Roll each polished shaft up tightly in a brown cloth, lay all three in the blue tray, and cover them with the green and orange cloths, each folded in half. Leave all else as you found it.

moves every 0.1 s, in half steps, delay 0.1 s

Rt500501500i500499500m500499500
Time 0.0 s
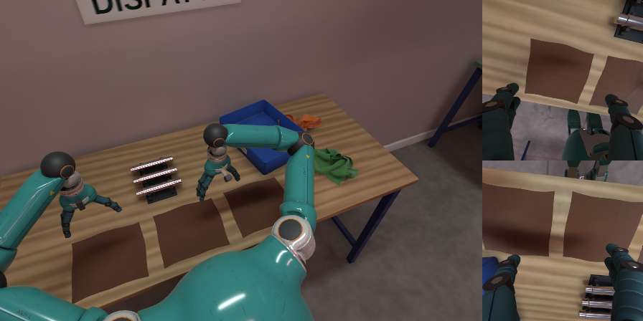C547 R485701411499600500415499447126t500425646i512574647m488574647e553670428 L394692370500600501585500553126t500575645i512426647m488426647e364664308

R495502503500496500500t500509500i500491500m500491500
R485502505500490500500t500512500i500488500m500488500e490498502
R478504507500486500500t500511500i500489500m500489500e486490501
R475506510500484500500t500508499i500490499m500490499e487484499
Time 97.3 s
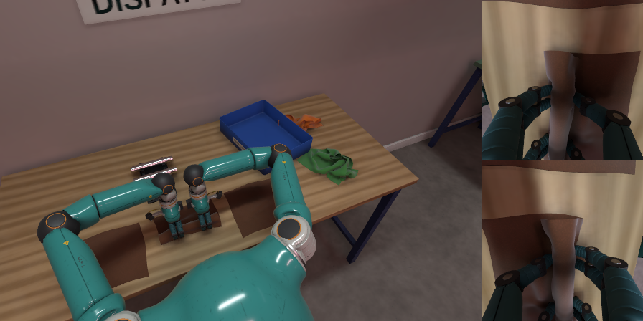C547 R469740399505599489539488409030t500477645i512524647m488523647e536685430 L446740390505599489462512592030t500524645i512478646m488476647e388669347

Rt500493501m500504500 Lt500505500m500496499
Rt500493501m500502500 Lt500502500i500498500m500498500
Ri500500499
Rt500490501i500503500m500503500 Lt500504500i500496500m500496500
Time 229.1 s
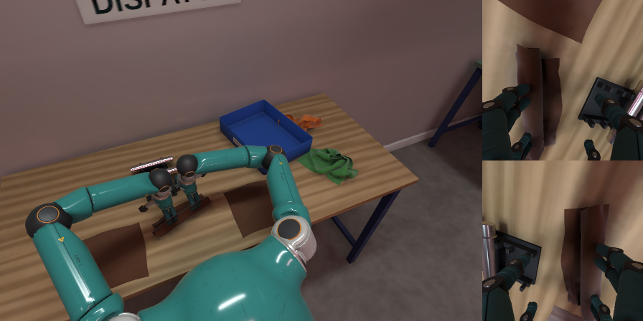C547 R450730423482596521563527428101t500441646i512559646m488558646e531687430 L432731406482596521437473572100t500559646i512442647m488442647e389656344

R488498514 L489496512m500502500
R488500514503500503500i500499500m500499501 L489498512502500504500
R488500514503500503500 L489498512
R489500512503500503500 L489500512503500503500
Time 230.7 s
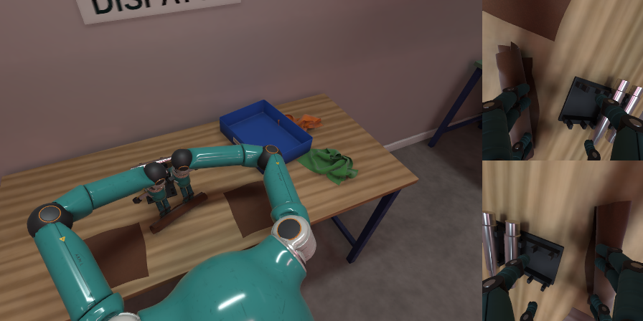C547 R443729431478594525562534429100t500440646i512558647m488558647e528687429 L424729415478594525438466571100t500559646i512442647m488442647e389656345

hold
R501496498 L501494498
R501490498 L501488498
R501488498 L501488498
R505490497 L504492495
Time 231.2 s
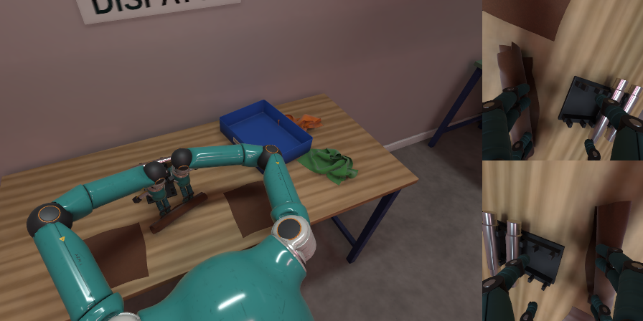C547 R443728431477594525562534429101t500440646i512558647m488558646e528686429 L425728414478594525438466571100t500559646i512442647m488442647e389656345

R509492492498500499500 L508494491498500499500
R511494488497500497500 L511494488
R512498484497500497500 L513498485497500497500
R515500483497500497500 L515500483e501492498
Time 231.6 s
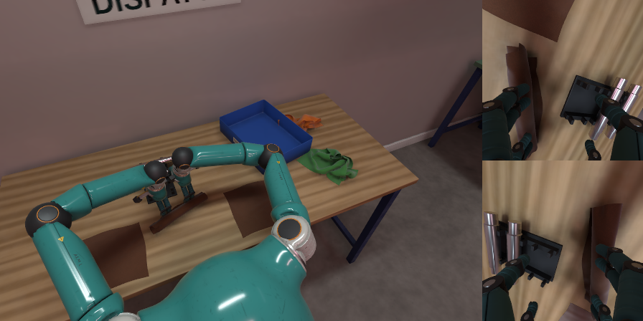C547 R445726429479595524562532429101t500440646i512558647m488558646e529685430 L427726412478594525438467571100t500559646i512442647m488442647e389655344

R517506483 L515504483497500497500e501492498
R516510482498500499500 L515508483
R513514485497500497500 L513514485498500499500
R509514489 L511516488498500499500
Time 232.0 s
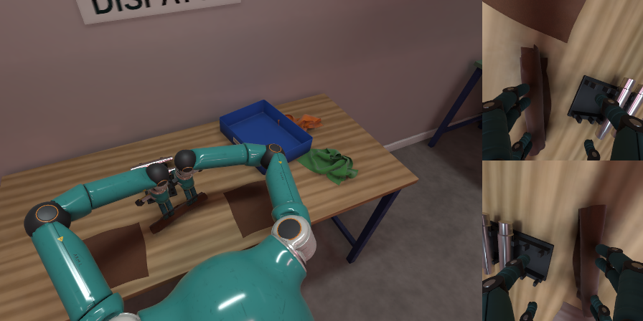C547 R448727425480595523563531428101t500440646i512558647m488558646e531686430 L430728409480595523437469572100t500559646i512442647m488442647e389654344

R507516492 L505518494
R503518497 L501518498
R499516502 L499516502
R496512505 L497512503
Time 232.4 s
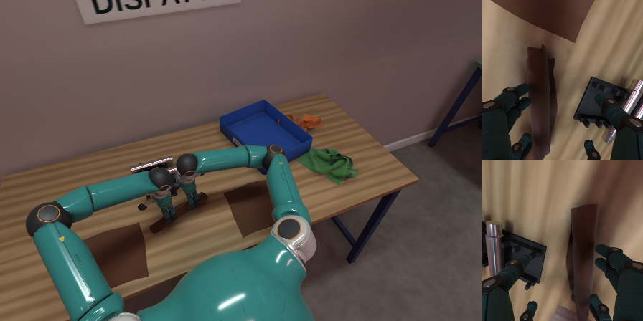C547 R449731424480596522563530428101t500440646i512558647m488558646e532688430 L431731407480595523437470572100t500559646i512442647m488442647e389656345

R493508508 L495506506
R492504509 L492502509
R492500506 L492500509
R493496505 L495498506
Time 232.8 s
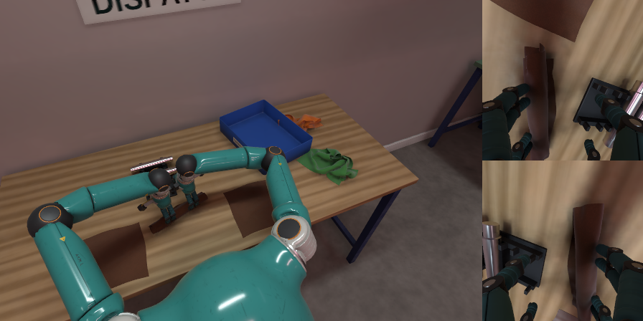C547 R448732425480596522563529428101t500440646i512558647m488559646e531688430 L430733409480595522437470572100t500559646i512442647m488442647e389657345

R495494506 L496496505
R493494508 L495496506
R493496508502500501500 L493496508502500501500
R492496509 L492494509
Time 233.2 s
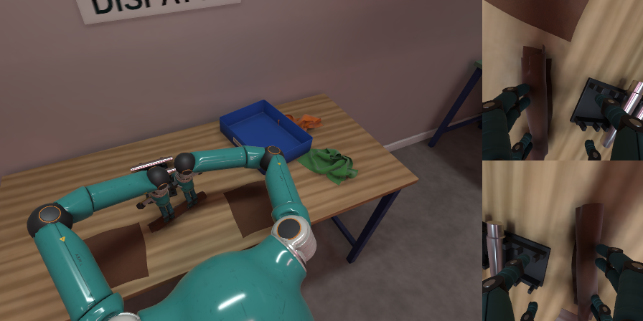C547 R447731427480596522563529428101t500440646i512558647m488559646e530688430 L429732410480595522437470572100t500559646i512442647m488442647e389657345

R492494509502500501500 L491494511502500501500
R491494511502500501500m500499500 L491494511502500501500
R491496511 L491496511502500501500
R491496511502500501500 L489496512502500501500
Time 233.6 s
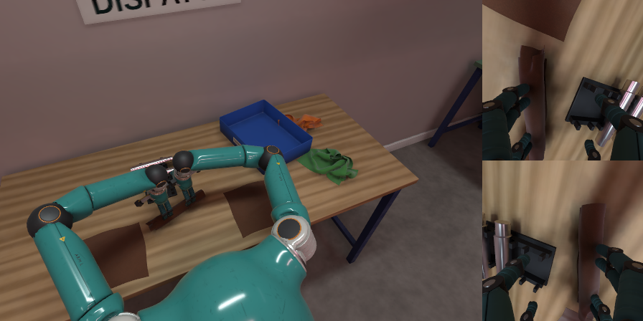C547 R445730429480595523563531429101t500441646i512558646m488559646e529687429 L427731412480595523438469572100t500559646i512442647m488442647e389656345

R489496512 L489496512502500501500
R489496512503500503500 L489496512502500501500
R489498512 L489498512502500501500
R489500512 L489498512502500501500
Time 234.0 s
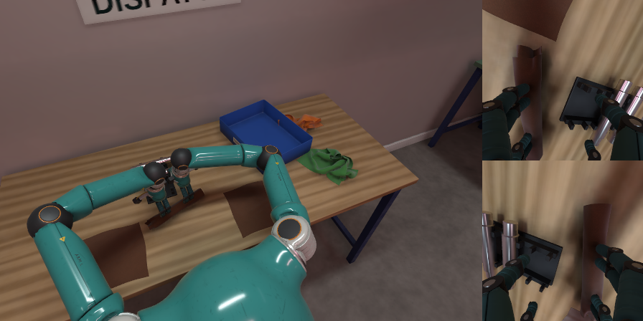C547 R443729431478595524562532429101t500441646i512558646m488558646e528687429 L424730415479595524438468571100t500559646i512442647m488442647e389657345

R488500514502500501500 L489498512502500501500
R491502513m500500501 L491500511502500501500
R491504513503500503500 L491502511502500501500
R491504511i500499501 L491502511502500501500
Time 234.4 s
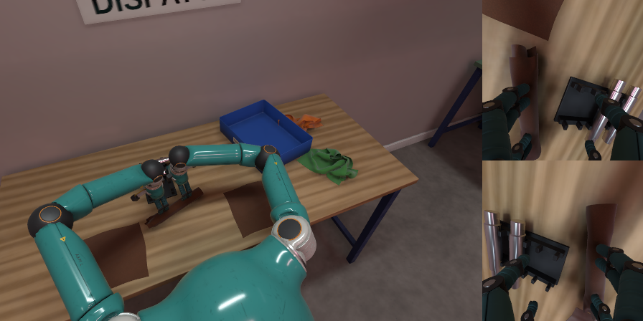C547 R440728434478594524562533429101t500441646i512559646m488559646e526686429 L422729417478594525438467571100t500559646i512442647m488442647e389657345

R491506511 L491502511502500501500
R494508510i500499501 L492502509
R495508509m500499500 L493502508502500501500
R495508506504500501500 L496502507
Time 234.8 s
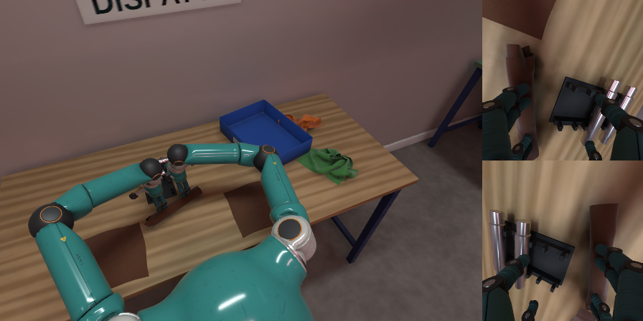C547 R439728436478594525562533429100t500441646i512557647m488557647e525686429 L420729419478594526438466571100t500559646i512442647m488442647e389658345

Rm500501500
hold
Ri500502499
Ri500503499m500503500 Li500499499
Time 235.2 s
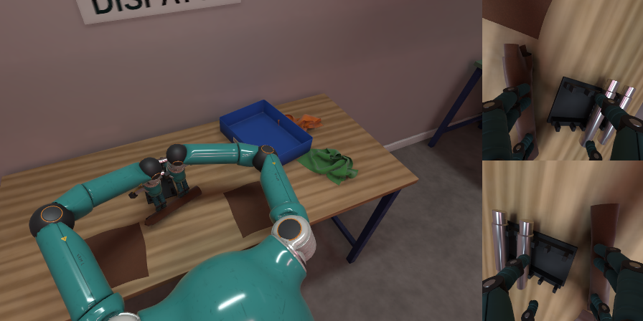C547 R438728436477594526562535430098t500440646i512556647m488556647e524686429 L420729420477594526438465571099t500559646i512443647m488443647e389658345

L500502500
Ri500503499m500504499
Ri500503499 Li500498500
Ri500504500m500504499 Lm500498499
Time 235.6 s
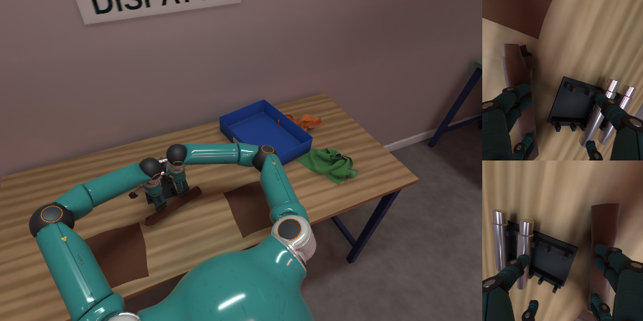C547 R438728436477594526562535430099t500440646i512557647m488556647e524686429 L420729420477594526438465571099t500559646i512443646m488443647e389658345

hold
Rm500504500 Lm500498499
Lm500498500
hold
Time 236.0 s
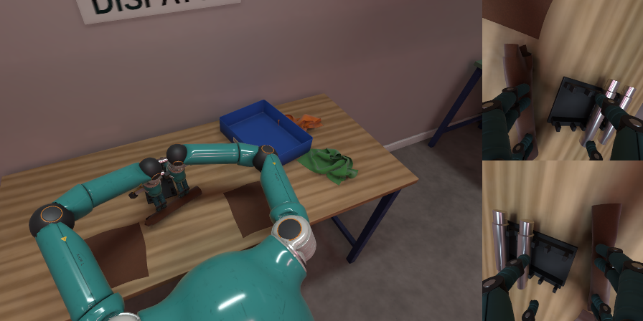C547 R438728436477594526562535430100t500441646i512558647m488558647e524686429 L420729420477594526438465571100t500559646i512442646m488442646e389658345

hold
hold
hold
hold
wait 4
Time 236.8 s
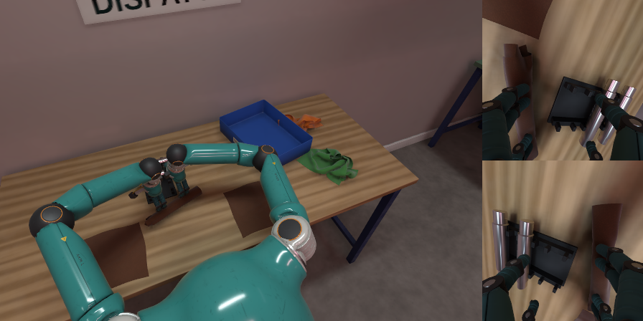C547 R438727436477594526562535430101t500441646i512558647m488559646e524686429 L420729420478594526438466571100t500559646i512442646m488442646e389658345

Rm500503499
Ri500502500
hold
Ri500501500
hold
Rm500502500
hold
Lm500499501
Rm500502500 Li500500501
hold
Lm500499500
hold
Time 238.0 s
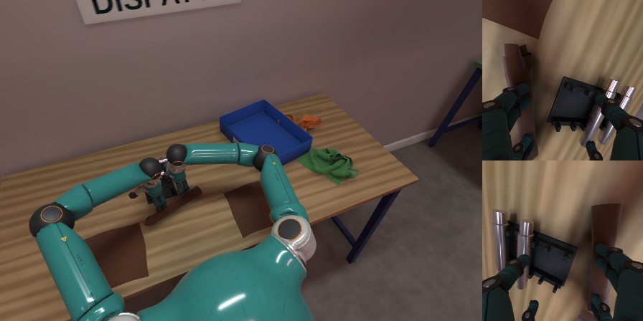C547 R438728436477594526562535430101t500441646i512558647m488558646e524686429 L420729420477594526438465571099t500559646i512443647m488443647e389658345

Li500500499
Lm500499499
Li500499499
Rm500501501 Lm500498499
hold
hold
Ri500502499m500502500
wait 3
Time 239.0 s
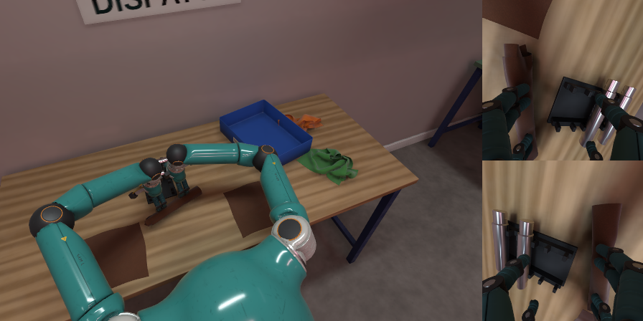C547 R438728436477594526562535430100t500440646i512558646m488557647e524686429 L420729420477594526438465571100t500559646i512442646m488442647e389658345

Rm500503499 Lm500498500
Ri500501500
Rm500504499
Ri500501501
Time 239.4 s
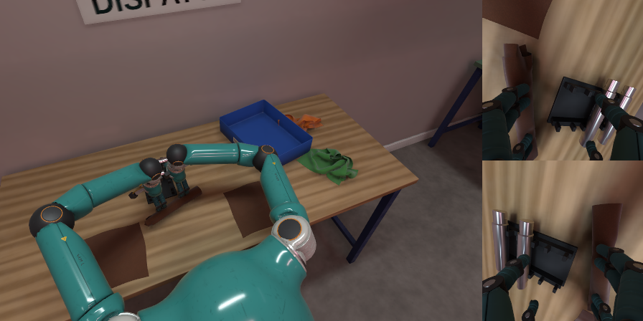C547 R438728436477594526562535430101t500440646i512558646m488558647e524686429 L420729420477594526438465571100t500559646i512442646m488442647e389658345

hold
hold
hold
hold
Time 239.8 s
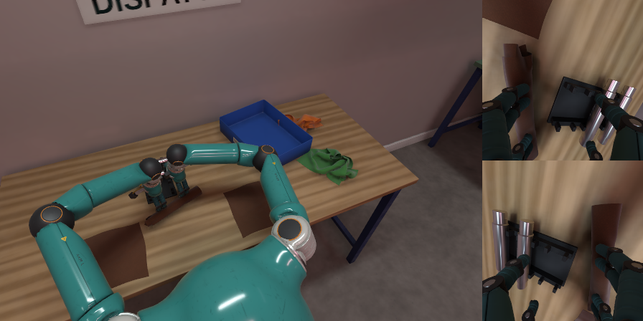C547 R438728436477594526562535430100t500440646i512558647m488558646e524686429 L420729420477594526438465571100t500559646i512442646m488442647e389658345

hold
hold
hold
hold
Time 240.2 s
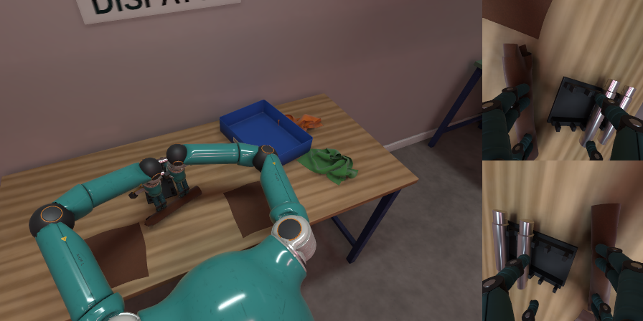C547 R438728436477594526562535430101t500440646i512558647m488558646e524686429 L420729420477594526438465571100t500559646i512442646m488441647e389658345

Lm500499500
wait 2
Rm500502500 Lm500500499
Ri500502499
hold
Lm500500501
Ri500502500 Lm500500501
